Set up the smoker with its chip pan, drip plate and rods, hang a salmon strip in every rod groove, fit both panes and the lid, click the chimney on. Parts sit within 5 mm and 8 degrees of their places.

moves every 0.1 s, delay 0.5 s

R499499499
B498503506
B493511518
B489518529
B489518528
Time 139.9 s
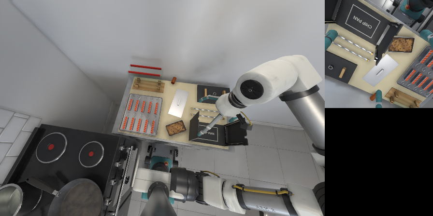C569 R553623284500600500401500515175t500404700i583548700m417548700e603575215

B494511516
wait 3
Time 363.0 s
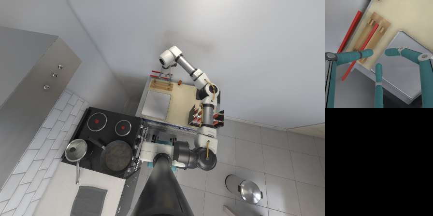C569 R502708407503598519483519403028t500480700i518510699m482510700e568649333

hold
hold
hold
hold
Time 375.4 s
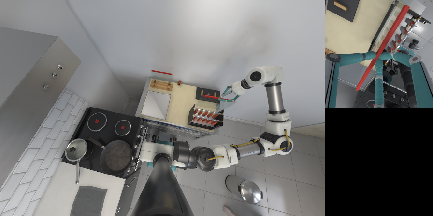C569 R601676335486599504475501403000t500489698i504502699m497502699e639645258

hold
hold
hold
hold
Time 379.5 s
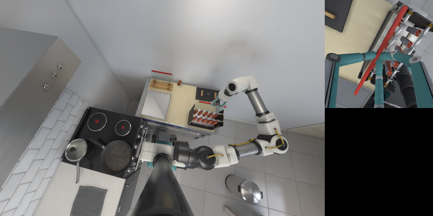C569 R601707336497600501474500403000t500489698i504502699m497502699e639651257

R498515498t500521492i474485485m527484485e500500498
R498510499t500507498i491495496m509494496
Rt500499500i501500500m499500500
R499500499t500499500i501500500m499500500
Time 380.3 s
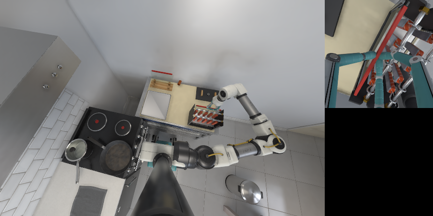C569 R601725336500600500474500403002t500488698i505503699m497503699e639654256

Rt500498500i503502500m497501500
Rt500499501i505503500m493503500
Rt500500502i505503501m493503501
R498497499t500501501
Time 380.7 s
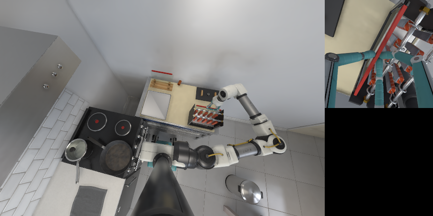C569 R601725336500600501474501403007t500485698i507504699m494505699e640654256

R498488500t500502501
R496478502t500498500i504502500m496502500
R488475509t500496500i505503500m496502500
R477478518501500499500i504502500
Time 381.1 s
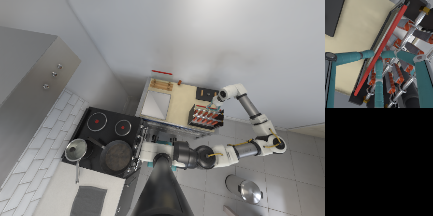C569 R601725336500600501474501403016t500482698i511506699m489507699e640654256

R464484530502499499500
R454489540504499498500
R446491545505499498500
R442492548505500498500
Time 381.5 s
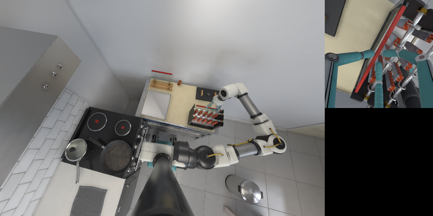C569 R601722337500600501474501403023t500482699i515509699m485509700e640653256

R441493549506500499500e474499557
R441493549506500499500
R441493549506500499500
R441493549506499499500
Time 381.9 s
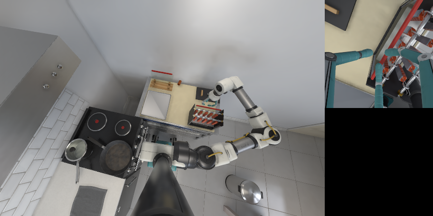C569 R590717346501600503475503403028t500479699i518510700m483510700e637653267

R441493549506499499500
R442493549506500499500
R441493549506500499500
R441493549506500499500
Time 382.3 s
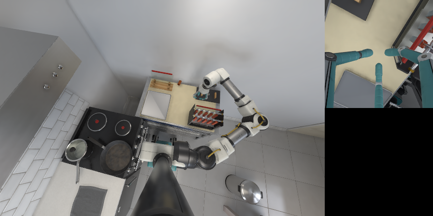C569 R573716362503600508475509404028t500479699i518510700m483510700e629654286

R441493549506499498500
R441493549506499498500
R441493549506500498500
R441493549506500499500
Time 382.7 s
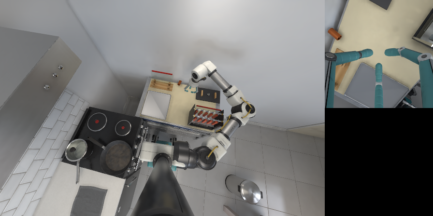C569 R556714378504599514476514404028t500479699i518510700m483510700e617653304

R442493549506500499500
R442493549506499499500
R442493549506499499500
R442493549506499499500
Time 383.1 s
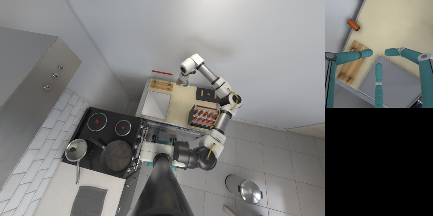C569 R538712394505598519477520405028t500479699i518510700m483510700e601652318

R442494549507500499500
R443496547507500498500
R449504542
R458514534505499499500
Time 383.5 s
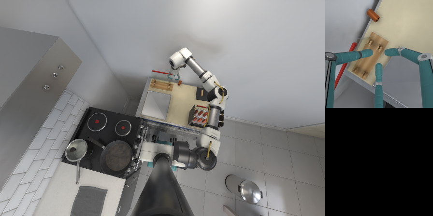C569 R521710410507597524477525406028t500479699i518510700m483510700e581650328

R472522522
R484526512
R494519505502500500500
R498511501
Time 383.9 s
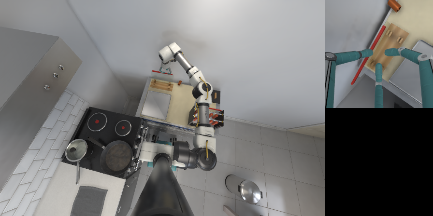C569 R504709426508595529478530407028t500479699i518510700m483510700e557647334

R499504499
hold
hold
hold
